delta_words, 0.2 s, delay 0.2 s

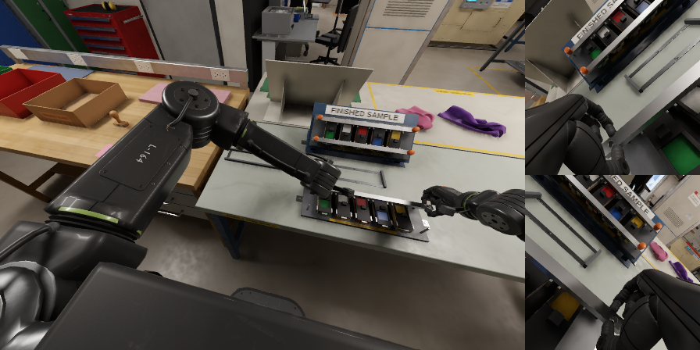R 493 486 256, 1 100 3, 23 -3 97, 5, tips 14 24 91, 15 48 92, 5 36 57, -8 34 51, -18 34 46. L 164 486 332, 2 100 3, -23 3 -97, 5, tips 15 -24 91, 17 -48 92, 5 -37 57, -8 -34 51, -18 -33 46. Base. Camera 1427, 0 79 62, 100 0 0

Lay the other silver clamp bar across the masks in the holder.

R left 13 down 6 near 61 tipaway 1 close 5t501510494i503487491m500501497r500500497l500501497 L left 12 down 7 near 61 tipaway 0 close 5t501490494i501513492m500500497r500500498l500499498 B500500500
